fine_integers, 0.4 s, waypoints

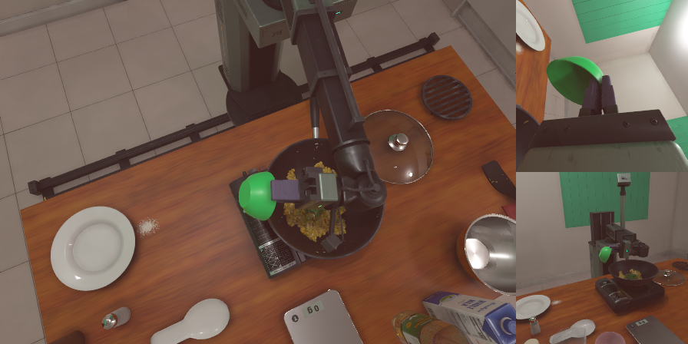R 641 -323 328, -39 -91 13, 5 12 99, 6. Camera 728 -420 840, -25 15 -96, 41 91 4
64103,-32253,32768,14147,-2921,-3295,592

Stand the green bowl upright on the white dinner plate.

60990,-44148,24762,18204,-5269,-3772,0
